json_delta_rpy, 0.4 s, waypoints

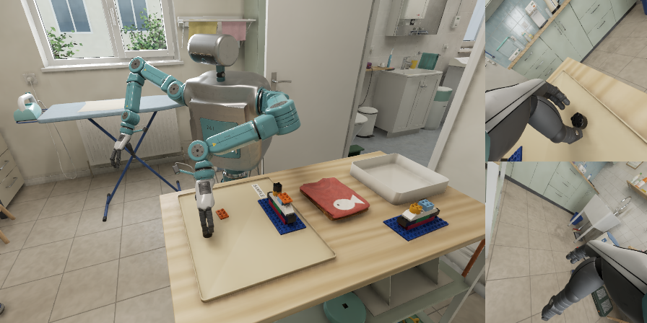R 322 -467 -4, 0 0 -100, 100 0 0, 96, tips 15 -12 123, 21 106 124, 4 106 125. L 618 193 57, -1 0 -100, -78 -62 0, 52, tips 15 -13 124, 21 -80 125, 4 -81 126. Base. Camera 1133 554 604, -80 -36 -47, -40 92 -1

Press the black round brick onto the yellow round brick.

{"right": {"position": {"x": 0.4, "y": 0.2, "z": 0.0}}, "left": {"position": {"x": -0.2, "y": -0.1, "z": -6.8}, "rotation": {"roll": -0.2, "pitch": -0.3, "yaw": 0.1}, "thumb": {"thumb_x": 0.1, "thumb_y": 0.5, "thumb_z": 0.0}, "index": {"index_x": -0.2, "index_y": 0.5, "index_z": 0.0}, "middle": {"middle_x": 0.0, "middle_y": -0.2, "middle_z": 0.0}}, "base": {"forward": 0.0, "left": -0.1, "turn_left": 0.0}}
